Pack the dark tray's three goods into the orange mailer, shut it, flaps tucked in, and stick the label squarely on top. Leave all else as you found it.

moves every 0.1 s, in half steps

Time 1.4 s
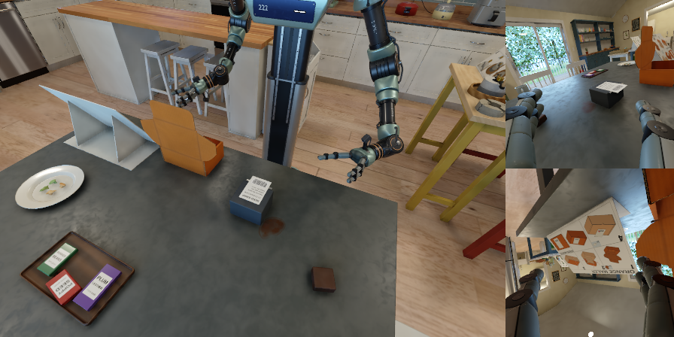C544 R415633502415529455543488411126t500425646i512574647m488574647e485572592 L573635394409507460462524589126t500575645i512426647m488426647e629584482

Rt500501500i500499500m500499500 L499498502
R497504501500502496500t500509500i500491500m500491500
R495508501499504486500t500512500i500488500m500488500
R492514498498506476500t500511500i500489500m500489500
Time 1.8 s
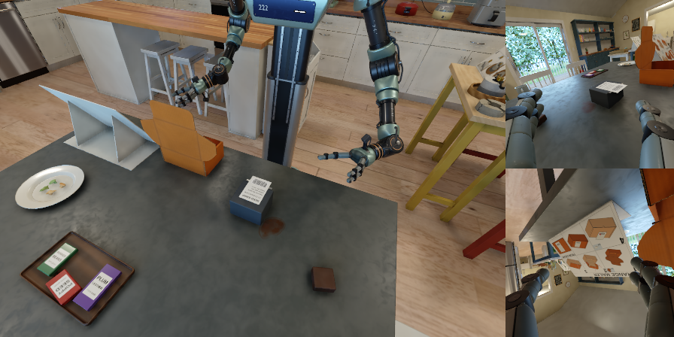C544 R414635502417535457540485410111t500435646i512563647m488563647e484572592 L573635394409507460462524589126t500575645i512426647m488426647e629584482

R491520495498506468500t500508499i500490499m500490499
R494520487496506465500t500506500i500489500m500489500
R498518480494506464500t500506500i500489500m500489500
R502516473494504464500t500506500i500488500m500488500
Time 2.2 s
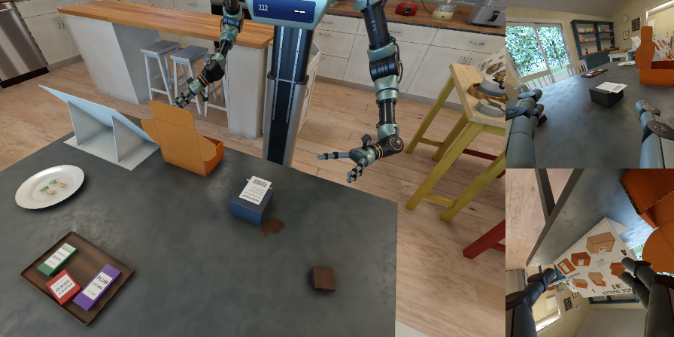C544 R414639499426554459531473409091t500443646i512551647m488551647e476573592 L573635394409507460463524589126t500575645i512426647m488426647e629584482

R507514469494504464500t500507500i500489500m500489500
R509512466492504463500t500508500i500489500m500489500
R510512464492502463500t500509500i500488500m500488500
R513510463494502464500t500509500i500488500m500488500
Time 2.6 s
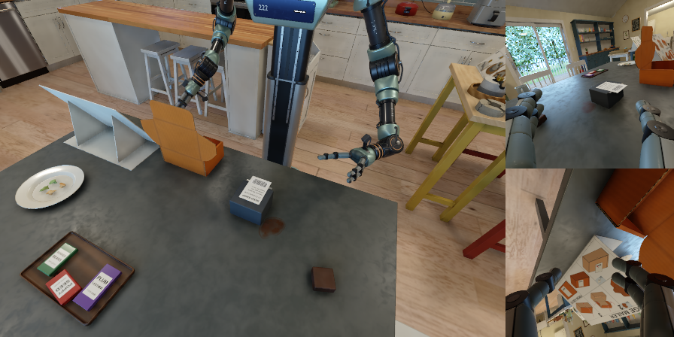C544 R416643491442569457520461410068t500453646i512537647m488537647e467574590 L573635394409507460463524589126t500575645i512426647m488426647e629584482

R514510462495502462500t500509500i500488500m500488500
R517508461497502463500t500509500i500488500m500488500
R517506461498504461500t500511500i500488500m500488500
R517506464499504462500t500512500i500494500m500494500
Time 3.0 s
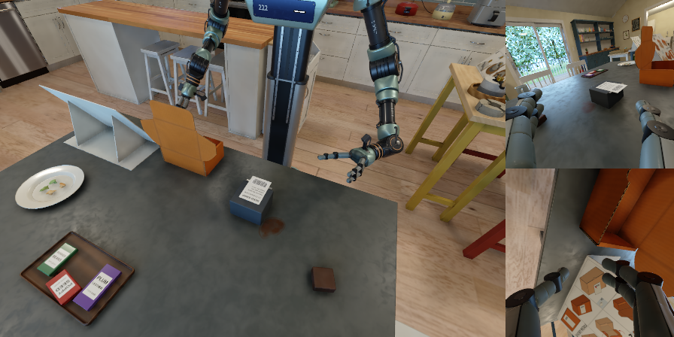C544 R420645483461581457506455411042t500464646i512523647m488523647e457576585 L573635394409507460463524589126t500575645i512426647m488426647e629584482

R515506467501502463500t500512500i500495500m500495500
R514506469504502463500t500512500i500498500m500498500
R511504474507504462500t500508498i500492498m500492498
R511504478507504462500t500504500i500499500m500499500
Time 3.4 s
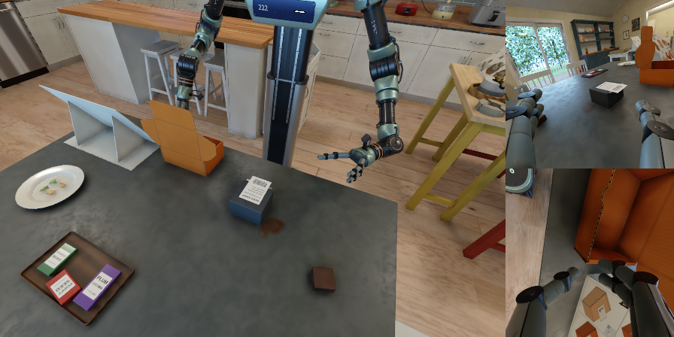C544 R423646476484590460492459409024t500477645i512518646m488518646e448578577 L573635394409507460463524589126t500575645i512426647m488426647e629584482

R510504480508504463500t500502500i500501500m500501500
R506502483510504464500
R504502486510504464500
R502502492510504464500
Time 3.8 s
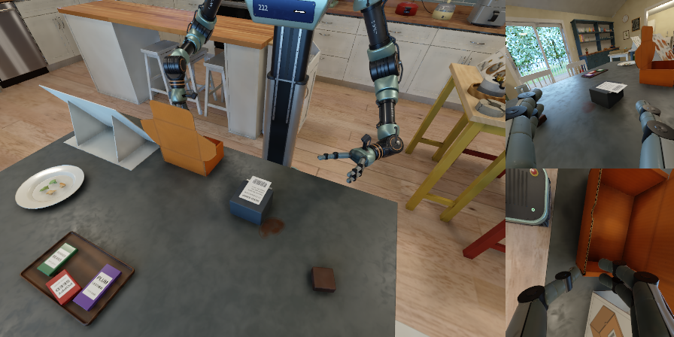C544 R425647473507594467479469407025t500478646i512520647m488520647e439578569 L573635394409507460463524589126t500575645i512426647m488426647e629584482

R501502494510506464500
R499500495510506464500
R498500496509506466500
R498500499507506465500
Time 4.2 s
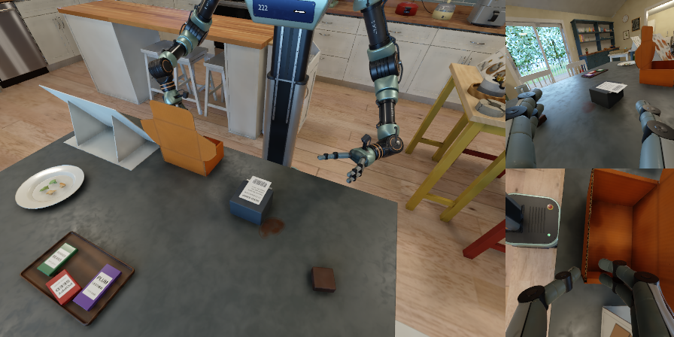C544 R426648472531591473469483407025t500478646i512520647m488520647e434578562 L573635394409507460463524589126t500575645i512426647m488426647e629584482

R499500502507506465500
R499500502506508464500
R499500502505508465500
R499498502504506470500
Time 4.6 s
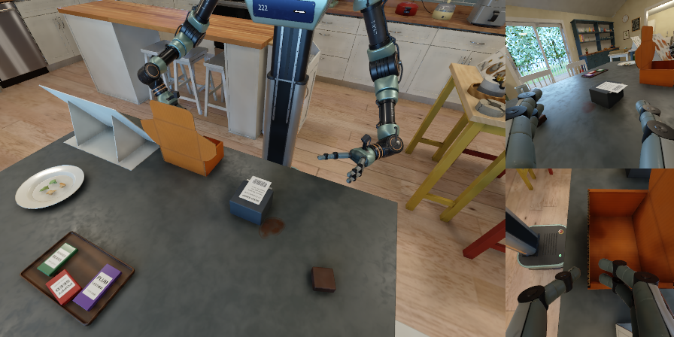C544 R426648472552582475461496408025t500478646i512520647m488520647e431579556 L573635394409507460463524589126t500575645i512426647m488426647e629584482

R500498500502506478500
R502498501499504486500
hold
hold
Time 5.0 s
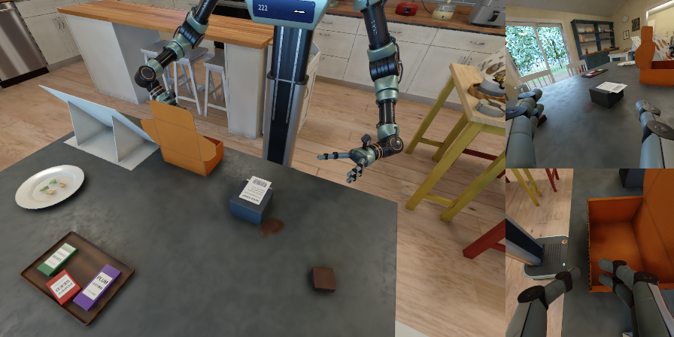C544 R426647472559577474459500409025t500478646i512520647m488520647e430579553 L573635394409507460463524589126t500575645i512426647m488426647e629584482

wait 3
R501498503
hold
hold
R502500501
R515516495
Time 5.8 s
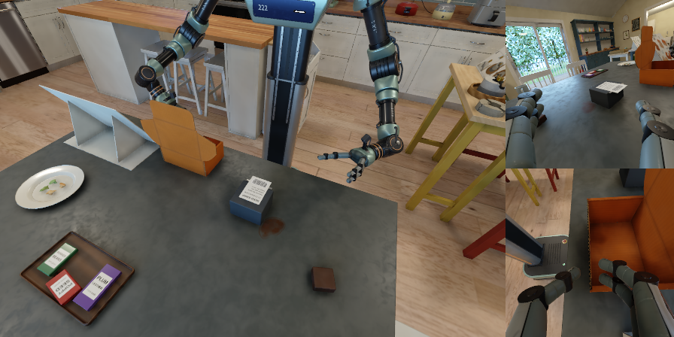C544 R426648472559577474459500409025t500478646i512520647m488520647e430579553 L573635394409507460463524589126t500575645i512426647m488426647e629584482

R527530490
R531536488
R528534489
R526532488
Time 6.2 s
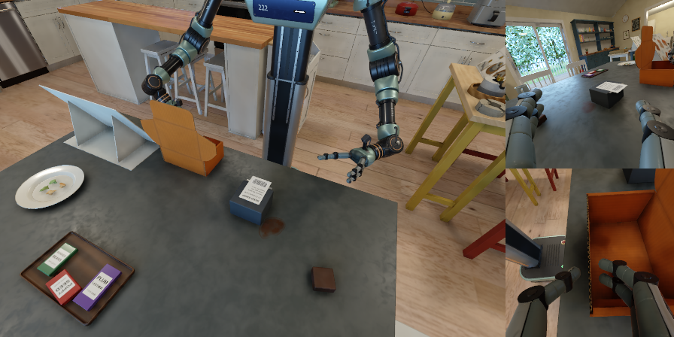C544 R432656469559577474459500409025t500478646i512520647m488520647e436584549 L573635394409507460462524589126t500575645i512426647m488426647e629584482

R522528490
R514516497
hold
hold
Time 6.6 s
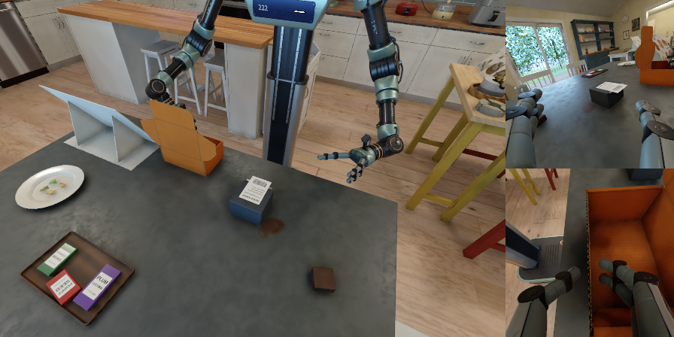C544 R435659468559577474459500409025t500478646i512520647m488520647e439586547 L573635394409507460463524589126t500575645i512426647m488426647e629584482

Rt500504500i500496500m500496500
Rt500505500i500495500m500495500
Rt500505500i500495500m500495500
Rt500505500i500495500m500495500
Rt500505500i500495500m500495500
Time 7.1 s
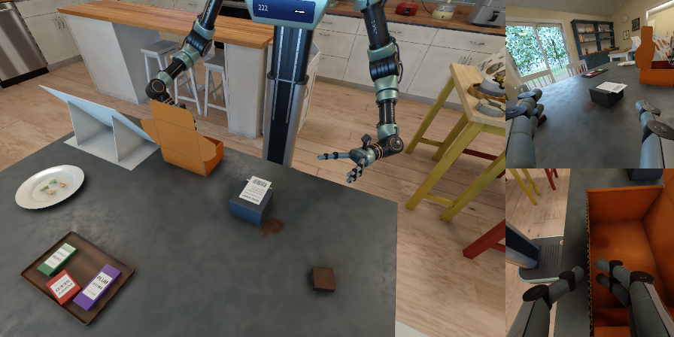C544 R435659468559577474459500409014t500484646i512515647m488515647e439586547 L573635394409507460463524589126t500575645i512426647m488426647e629584482

Rt500505500i500495500m500495500
Rt500505500i500495500m500495500
Rt500505500i500495500m500495500
Rt500505500i500495500m500495500
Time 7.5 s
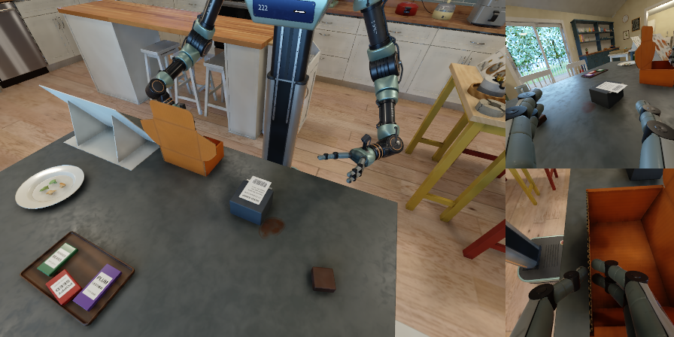C544 R435659468559577474459500409004t500489646i512510647m488510647e439586547 L573635394409507460463524589126t500575645i512426647m488426647e629584482

Rt500505500i500495500m500495500
Rt500509496i500493497m500493497
R502500501t500518490i500486493m500486493
Rt500525484i500480489m500480489
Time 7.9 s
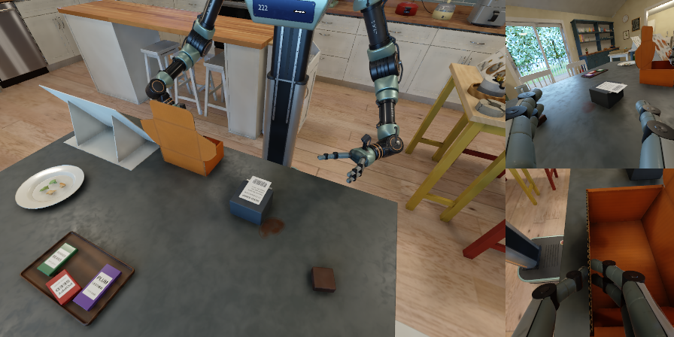C544 R435659468559577474459500409000t500493645i512507647m488507647e439586547 L573635394409507460463524589126t500575645i512426647m488426647e629584482

hold
Rt500525485i500480489m500480489
hold
Rt500524485
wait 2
R513498494
R528498489
R541498483500498500500
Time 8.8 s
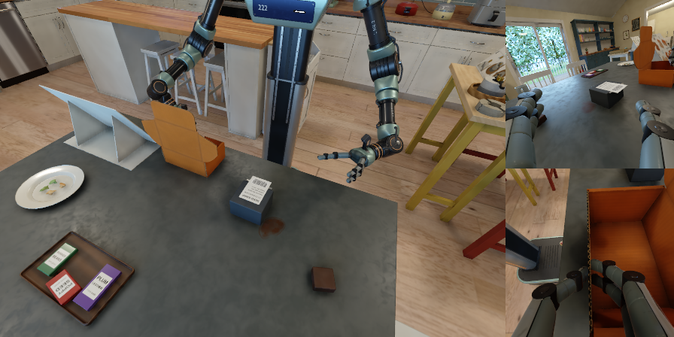C544 R438659466559577473459500409000t500493645i512507646m488507646e441587547 L573635394409507460463524589126t500575645i512426647m488426647e629584482

R546498481
R551498477500498500500
R551498477500498500500
R552498475500498500500
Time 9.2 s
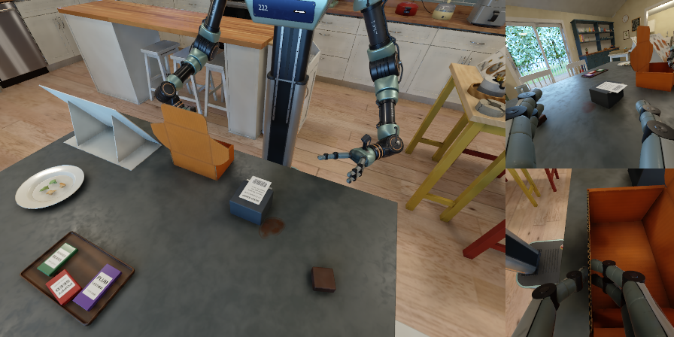C544 R448659462559577475460500408000t500493645i512507646m488507646e448590544 L573635394409507460462524589126t500575645i512426647m488426647e629584482

R550498479500498500500
R550498479500498500500
R552498480
R550496479498496499500
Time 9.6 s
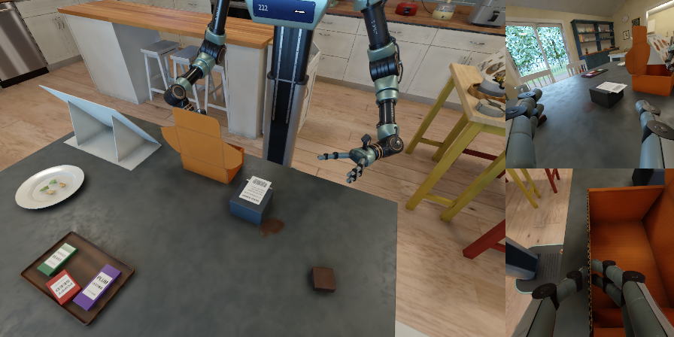C544 R459659457559577475461500408000t500493645i512507646m488507646e456593541 L573635394409507460463524589126t500575645i512426647m488426647e629584482

R546498481
R536498482
R528498489t500519490i500484493m500485493
R514498497t500507497i500494498m500495498
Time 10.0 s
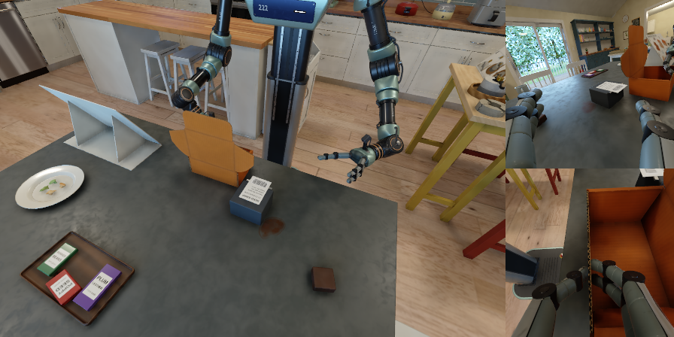C544 R467659453560577476463500407000t500493645i512507646m488507646e463595538 L573635394409507460462524589126t500575645i512426647m488426647e629584482

Rt500499500i500501500m500501500
Rt500498500i500502500m500502500
R499498502t500497499i500503499m500503499
Rt500497499i500504499m500504499
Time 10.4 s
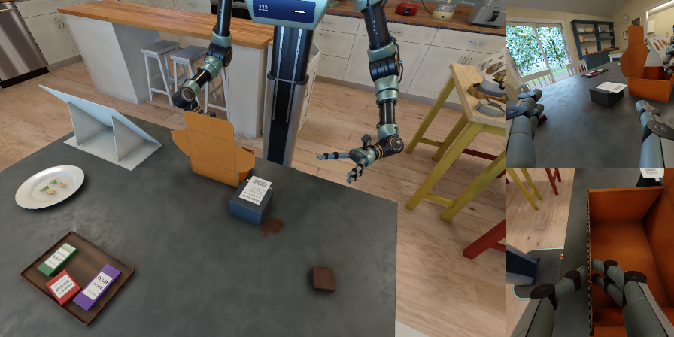C544 R468659453560576476463500407002t500490645i512510647m488509647e463595538 L573635394409507460463524589126t500575645i512426647m488426647e629584482

Rt500488500i500511500m500511500
hold
Rt500492500
Rt500497500
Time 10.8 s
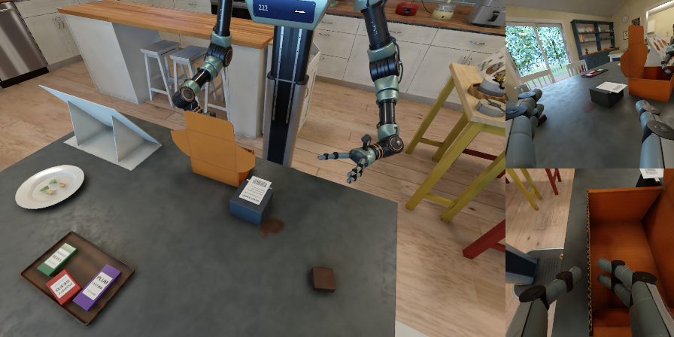C544 R468659453560576476463500407023t500479645i512519647m488519646e463595538 L573635394409507460463524589126t500575645i512426647m488426647e629584482

hold
hold
R501476503 L511494505499494495500t500496500i500504500m500504500
R499452502500502500500t500496500i500504500m500504500 L523488509495486490500t500488500i500512500m500512500
R496440502499510502500t500487500i500513500m500513500 L531476519493478484500t500488500i500512500m500512500
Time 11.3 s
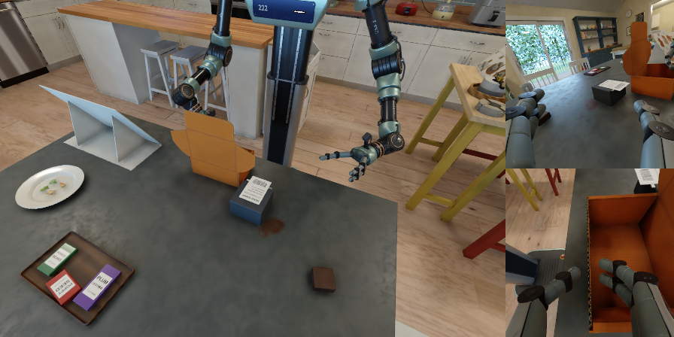C544 R468654452559577475462500407026t500478645i512521647m488521647e463595540 L575634395411510455459527587122t500570646i512431647m488431647e632582485

R492440502499520502500t500480500i500520500m500521500 L529464522493472481500t500490500i500511500m500511500
R481444500498530503500t500482500i500518500m500518500 L517454526495470481500t500493500i500511500m500511500
R471452499498534503500 L502452527501468482500t500494500i500511500m500511500
R462456498497536505500 L487454525509470482500t500495500i500511500m500511500
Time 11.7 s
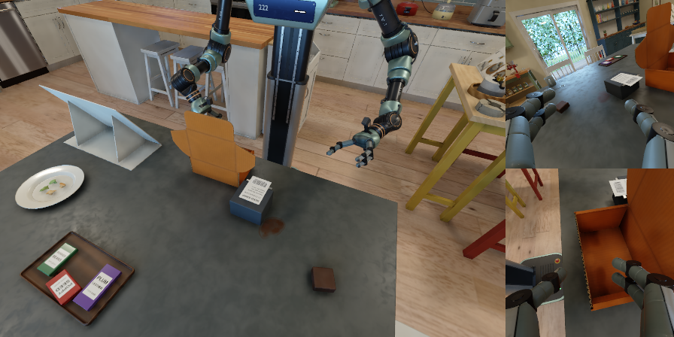C544 R464642452551578464445498417065t500458645i512540647m488540647e460593548 L580626399425520437446536576095t500558646i512446647m488446647e647569497

R455458496499534506500 L477462523516474482500t500494500i500511500m500511500
R457464497500528504500 L475478518519482484500t500493500i500511500m500511500
R464470497500524504500 L482488510517488487500t500492500i500511500m500511500
R471474499499520502500 L487492502513492489500t500491500i500512500m500512500
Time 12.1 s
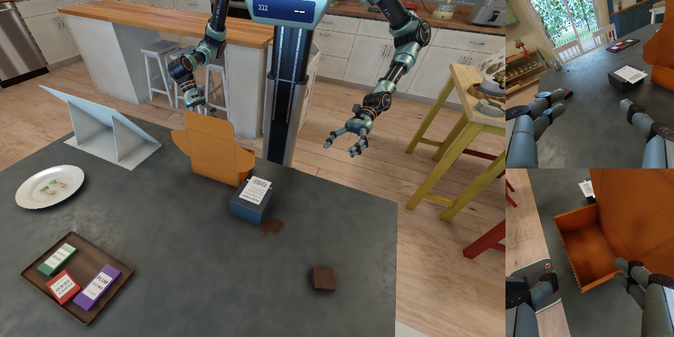C544 R456635451541579454430495429068t500456645i512542647m488542647e454591554 L576621402437536431440534573078t500552646i512457647m488457647e653561499

R464470497498522503500 L486496501517494487500t500491500i500512500m500512500
R450462498499528506500 L480504498524498484500t500491500i500512500m500512500
R438456498499532506500 L475508492528504482500t500491500i500513500m500513500
R432452496498536503500 L475510480530510481500t500489500i500507500m500507500
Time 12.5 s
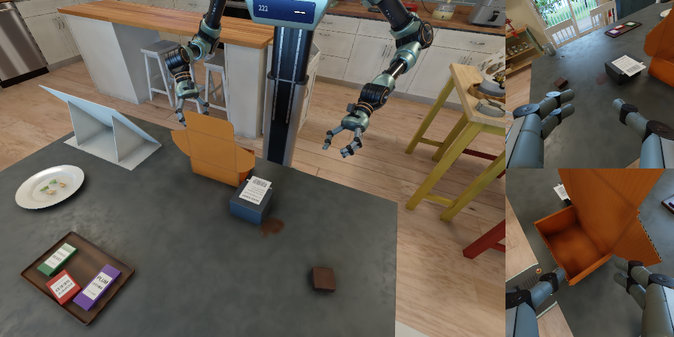C544 R445627450526580446416492446068t500456645i512542647m488542647e445586559 L572623401444554438442528577050t500540646i512473647m488473647e652563495

R430452495496536502500 L476508467530514485500t500488500i500506500m500506500
R429452497495534504500 L478504456530518490500t500487500i500504500m500504500
R427452498495534504500 L478498452530522497500t500495499i500503499m500503499
R427452498495536504500 L476488451526526504500t500488496i500511497m500511497
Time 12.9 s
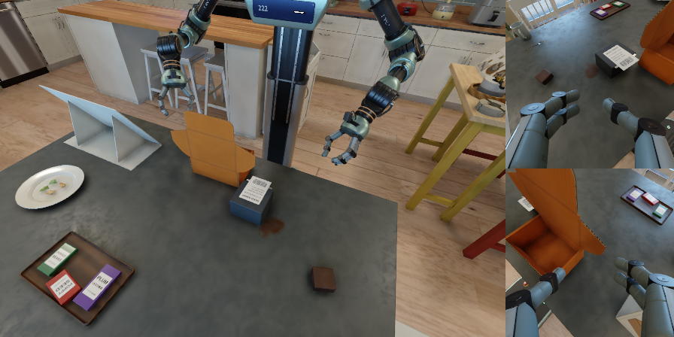C544 R429617449510579440405489470068t500456645i512542647m488542647e430576563 L567624393442570459454514588031t500527646i512479647m488479647e644572483

R423454500495536504500 L478480456521524508500t500497499i500501499m500501499
R420456501496536502500 L484480469516520508500t500488497i500508498m500508498
R415456505496536502500 L490482482510514506500t500501501i500496501m500496501
R416458508495536504500 Lt500497500i500501500m500501500
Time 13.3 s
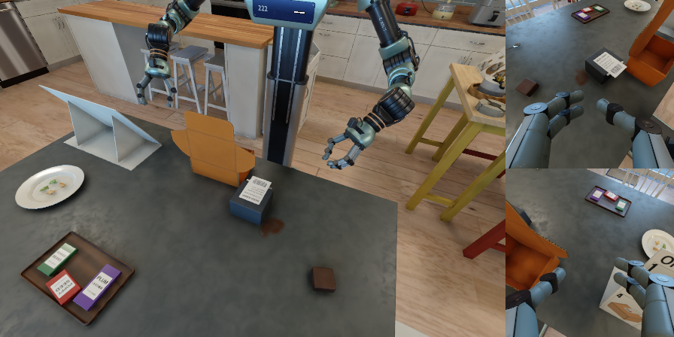C544 R413609448494578437401486493068t500456645i512542647m488542647e416561565 L563621386434571476467501594017t500519644i512485645m488485645e636577471

R421464511497532505500 Lt500504502i500495502m500495502
R439472508498524503500 L501498503
R461482507499516502500 Lt500502501
R482490503499508502500
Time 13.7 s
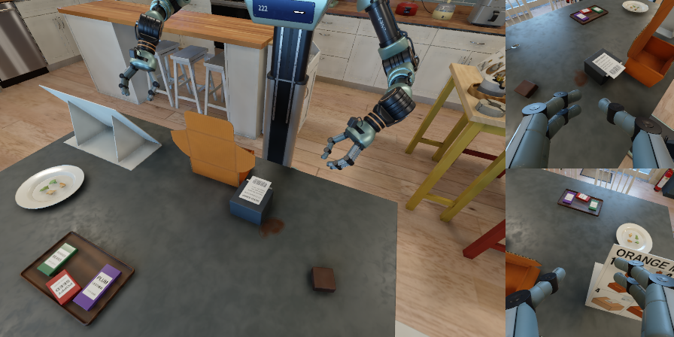C544 R398602449479576439402484514068t500456645i512542647m488542647e408548564 L562620386433571477468500595023t500521645i512481647m488481647e635577471

Li500499500m500499500
hold
hold
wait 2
L502498504
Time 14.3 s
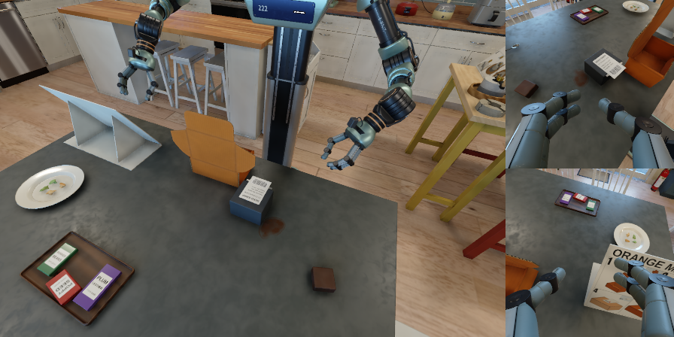C544 R396602449477576439403484516068t500456645i512542647m488542647e408548564 L562620386433571477468500595024t500521645i512480647m488480647e635577471

R502498504
hold
hold
hold
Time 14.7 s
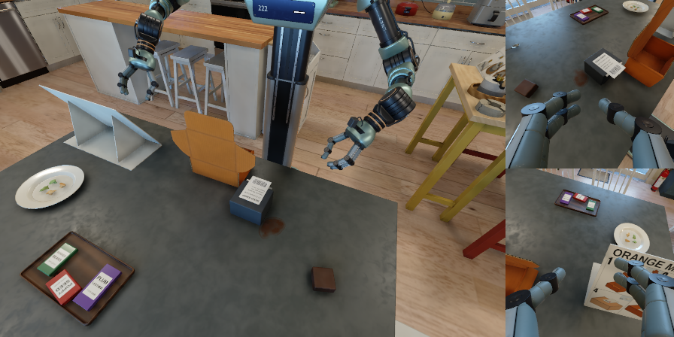C544 R396601450477576439403484516068t500456645i512542647m488542647e408547564 L562620386433571477468500595024t500521645i512480647m488480647e636577471

L502498501 B500499502
B501498508
B502495517
B503492528
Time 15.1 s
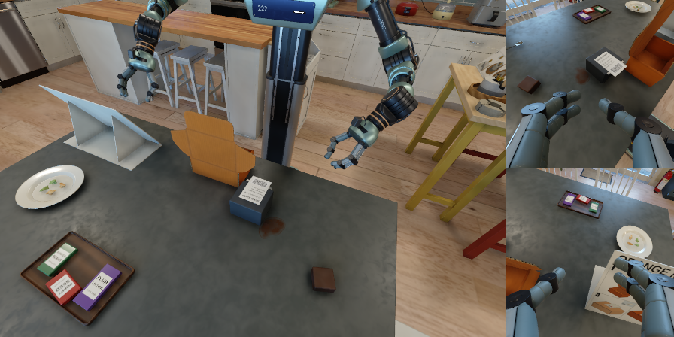C544 R398601445479576438402483512068t500456645i512542647m488542647e406547561 L566620387434571475465500594024t500521645i512480647m488480647e636577474

B503488537
B504486546
B506484555
B507482562
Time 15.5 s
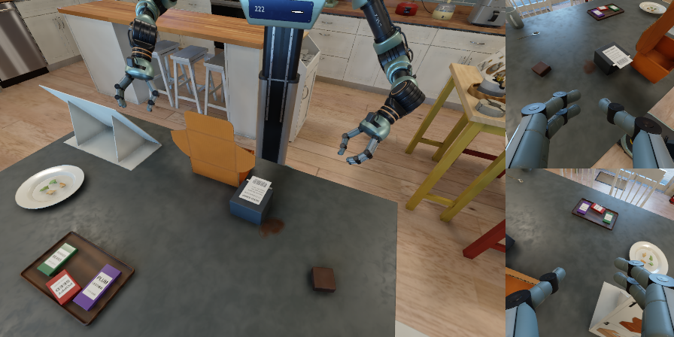C544 R405601426489576436401484498068t500456645i512542647m488542647e397547544 L580620393438571465452501588024t500521645i512480647m488480647e637577487

B507480568
B508479572
B509477577
B509476579
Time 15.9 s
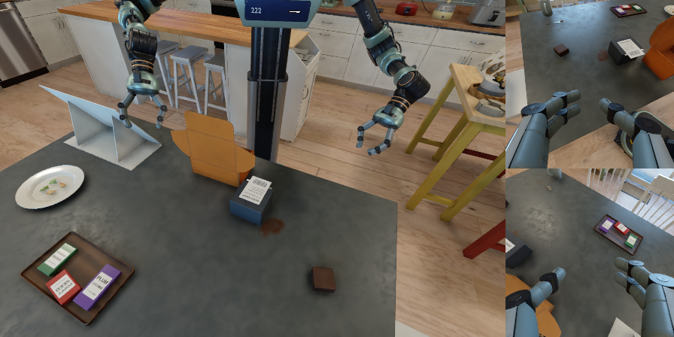C544 R421601398503576435404483476068t500456645i512542647m488542647e388548513 L599620405447571453434500575024t500521645i512480647m488480647e634577509

B509476581
B509476583
B509477582
B509477580
